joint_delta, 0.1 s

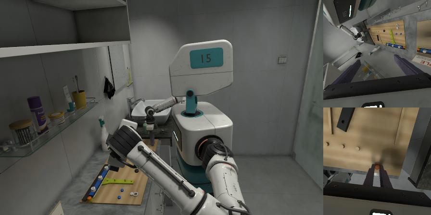R joints 78 113 -95 122 -94 74 23, 236 -508 30, 0 0 -100, -25 -97 0, 18. L joints 106 77 -70 111 145 -71 26, 381 171 423, 16 -86 -48, 39 50 -77, 128. Torso joints 380. Base. Camera 296 804 765, -11 -94 -33, -99 13 -7

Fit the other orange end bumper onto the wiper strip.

R500501502501501502500491 B500500500
